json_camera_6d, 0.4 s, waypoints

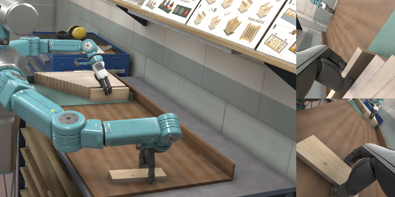R -4 236 1451, -10 95 31, -29 -32 90, 69, tips 15 5 125, 21 88 125, 4 88 125. L -195 -32 2119, 25 88 42, -42 -29 86, 12, tips 15 -30 124, 20 -57 126, 4 -58 125. Base. Camera 696, 10 -95 -31
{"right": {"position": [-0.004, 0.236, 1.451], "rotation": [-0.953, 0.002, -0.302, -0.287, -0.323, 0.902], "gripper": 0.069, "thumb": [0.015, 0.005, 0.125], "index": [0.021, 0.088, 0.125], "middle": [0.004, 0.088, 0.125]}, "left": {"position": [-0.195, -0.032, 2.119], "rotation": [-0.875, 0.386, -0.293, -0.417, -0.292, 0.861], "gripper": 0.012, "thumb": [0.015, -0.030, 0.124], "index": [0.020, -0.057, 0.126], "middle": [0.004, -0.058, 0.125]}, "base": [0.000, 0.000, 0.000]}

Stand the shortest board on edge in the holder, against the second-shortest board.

{"right": {"position": [-0.005, 0.237, 1.451], "rotation": [-0.953, 0.002, -0.302, -0.287, -0.323, 0.902], "gripper": 0.060, "thumb": [0.015, 0.009, 0.125], "index": [0.021, 0.083, 0.125], "middle": [0.004, 0.083, 0.125]}, "left": {"position": [-0.194, -0.035, 2.121], "rotation": [-0.875, 0.387, -0.290, -0.422, -0.318, 0.849], "gripper": 0.011, "thumb": [0.015, -0.030, 0.124], "index": [0.020, -0.057, 0.126], "middle": [0.004, -0.058, 0.125]}, "base": [0.000, 0.000, 0.000]}
